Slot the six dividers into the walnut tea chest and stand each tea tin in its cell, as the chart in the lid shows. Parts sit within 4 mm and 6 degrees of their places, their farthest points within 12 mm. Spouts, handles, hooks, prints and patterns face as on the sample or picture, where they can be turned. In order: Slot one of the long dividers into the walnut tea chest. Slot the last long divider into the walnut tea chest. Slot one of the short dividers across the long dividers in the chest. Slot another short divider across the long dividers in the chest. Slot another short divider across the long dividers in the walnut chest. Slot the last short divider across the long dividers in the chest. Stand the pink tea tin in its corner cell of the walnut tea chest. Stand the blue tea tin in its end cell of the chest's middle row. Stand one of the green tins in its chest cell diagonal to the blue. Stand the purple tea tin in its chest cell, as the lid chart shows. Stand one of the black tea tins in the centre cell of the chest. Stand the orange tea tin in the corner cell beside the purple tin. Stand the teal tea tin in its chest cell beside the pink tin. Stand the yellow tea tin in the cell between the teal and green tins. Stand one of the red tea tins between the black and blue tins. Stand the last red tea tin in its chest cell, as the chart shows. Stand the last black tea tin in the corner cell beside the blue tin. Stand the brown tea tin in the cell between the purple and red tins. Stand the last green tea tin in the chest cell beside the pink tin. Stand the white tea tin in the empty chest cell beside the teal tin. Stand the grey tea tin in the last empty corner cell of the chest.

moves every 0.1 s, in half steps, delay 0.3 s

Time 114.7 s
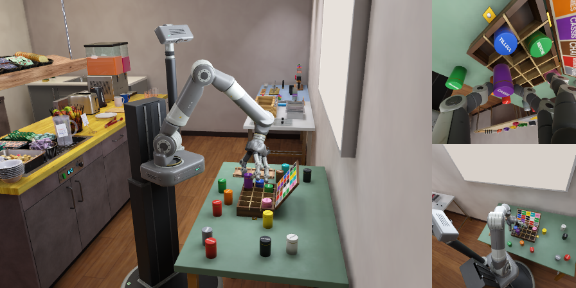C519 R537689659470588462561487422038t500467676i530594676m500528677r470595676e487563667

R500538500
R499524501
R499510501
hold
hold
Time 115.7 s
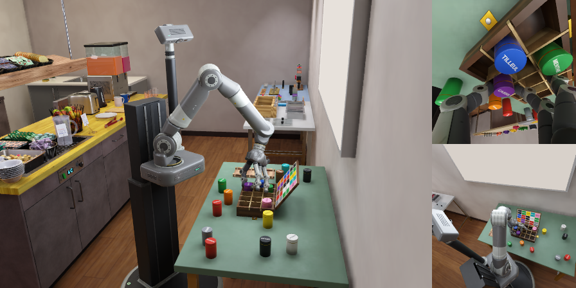C519 R537700659470588463561488422038t500468675i530594676m500529677r470595676e493567666

R500500500t500493501i500504498m500504500r500504498
R500476500t500490501i500517491m500506500r500515492
R503446506499496499500i500520489r500517491
R516418521500484497500t500496500i500517490m500503500r500516490
R532412539501470496500t500499500i500514491r500516489
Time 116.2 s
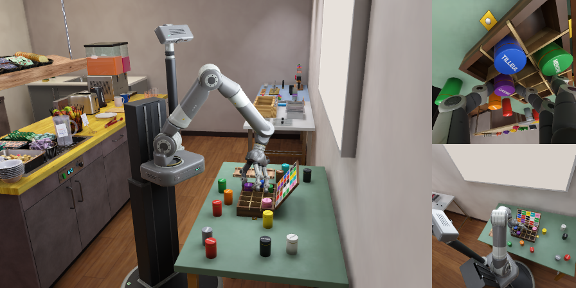C519 R537699659470588463561488422046t500464675i530596675m500534678r470597675e492566666

R557438559505450494500t500501500i500511492r500513490
R576470574507434493500i500509493
R588490579507426493500r500504496
R593496576508424494500
R594498569513422495500r500501499
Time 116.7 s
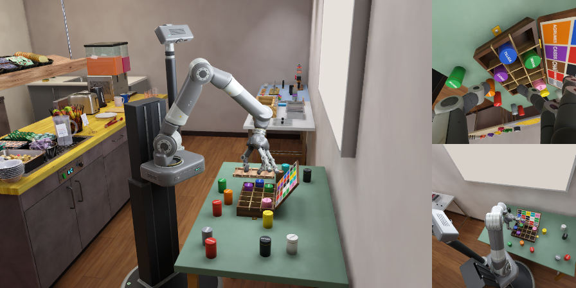C519 R545682667483590459577487438055t500459676i530620661m500538678r470620661e483560670

R598500562513422495500r500505496
R605500554511424497500r500505496e533520476
R609500550513422498500r500503497
R612502542514422502500
R613500537514424502500
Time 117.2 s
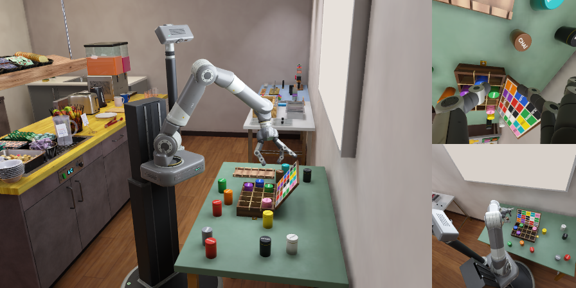C519 R571680687515593467599485503055t500460676i530624658m500538678r470622660e487562672

R613506529511430502500r500503497
R605512522510434504500
R595532515510442504500
R584558510509450503500
R560568506504466501500
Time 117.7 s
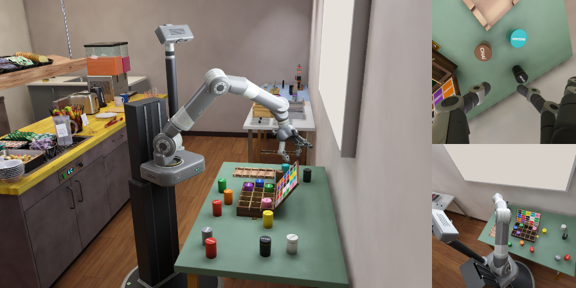C519 R604681701526596495569485570055t500460676i530624658m500538678r470622659e507579660

R530556503503484500500
R508532500501494499500
R500512497
hold
hold
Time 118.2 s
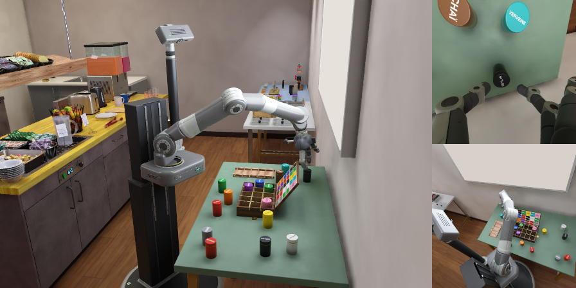C519 R620694704523597508543483589055t500460676i530624657m500538678r470622659e520596658

R500504500r500502498
R500520500t500505500m500495500
R499536499
R499536499
R500526500t500505500m500495500
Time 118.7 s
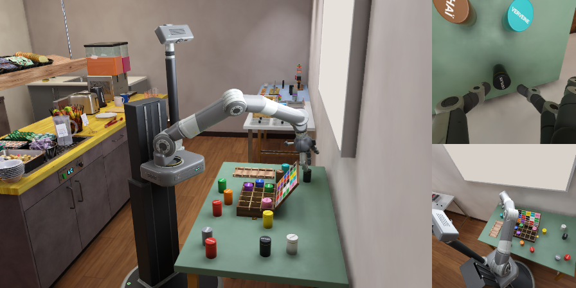C519 R620695703523597508543482589055t500460676i530624657m500538678r470622659e520596657

R500512500t500505500m500495500
Rt500505500
R499498499t500501500m500499500
R497490497t500503499i500499500m500494498r500502498
R490464496500496500500t500506498i500496504m500488497r500499501e487482488
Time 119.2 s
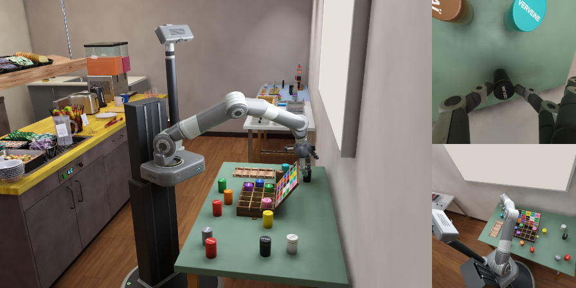C519 R620702703523597508543482589041t500466676i530624657m500531678r470621660e521599657

R477434492500488500500t500509497i500492507m500485495r500495504e472464477
R448414479500476500500i500492506m500486496r500492506e452440461
R422412466500462500500t500510497i500492506m500486496r500491507e432428444
R405436455499452501500t500510498i500492506r500492506e424436432
R398466448499448501500i500492505r500492505e424452426
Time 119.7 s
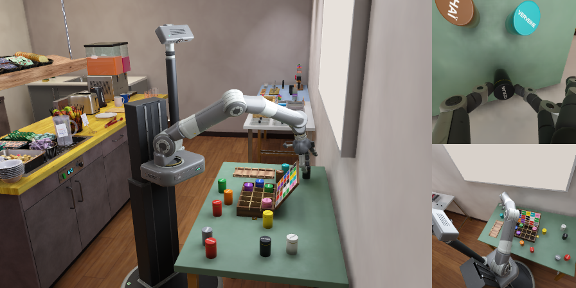C519 R618695703523597509539482590039t500467676i530621660m500529677r470619662e518594655

R398488443500446503500i500492505r500496502e428468425
R400496437500444503500i500492505r500499501e431480427
R404500432499444501500i500492505r500496502e432486429
R407502430499444501500i500492504r500494503
R411502425500444503500i500495502r500496502
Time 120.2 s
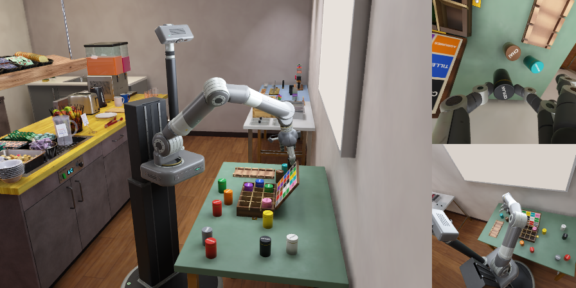C519 R590680689518597518491484598038t500468676i530607670m500529677r470607671e494577633

R415502421500444503500i500497501r500496502
R418502415500444503500i500496501r500495502
R421500412499444501500
R426500409499446501500
R433502410499448501500i500499501r500496502
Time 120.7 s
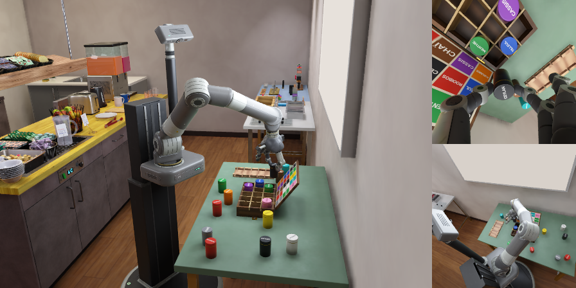C519 R565680669507597523442485580038t500468676i530599675m500529677r470602673e474576616

R448502424500456503500
R466502443500470503500
R482510469499484501500
R494518489499494501500
R499514499499498501500
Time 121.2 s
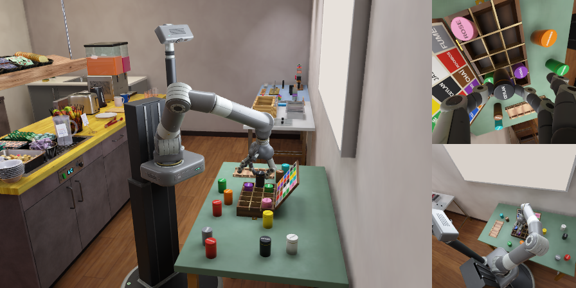C519 R548681646496597523413486547038t500468676i530595676m500529677r470595676e460579606

hold
hold
hold
R500518497
R501536496500498500500
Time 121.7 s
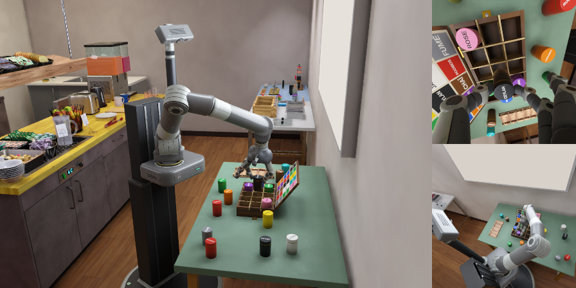C519 R546683644495597522410486542038t500468676i530595676m500529677r470594677e461580606

R501540499e514524483
R500536500
R500540500
R500546500
R500540500
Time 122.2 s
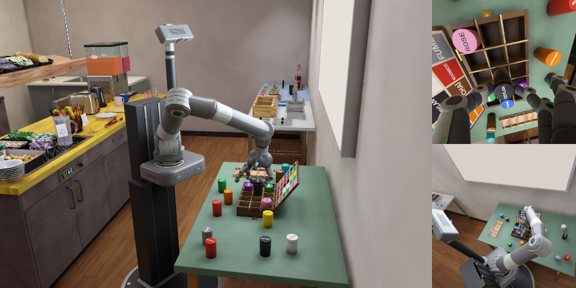C519 R546690643494597522410485541038t500468676i530595676m500529677r470594677e463584603

R500526500
R499512499
hold
hold
hold
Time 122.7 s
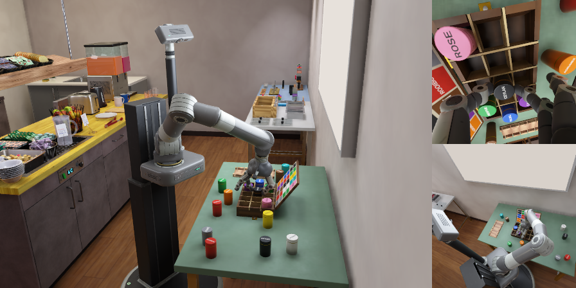C519 R546700643494597522410485541038t500468676i530595676m500529677r470594677e467588601

R500500500t500505499m500493499
R500502500t500500499m500499500
Rt500498500m500501500
Rt500497500m500503500
Rt500496500m500504500
R500496500t500494500i500509496m500507500r500509496
R500474500i500517491r500517491
R496450502500504500500i500523486r500519489
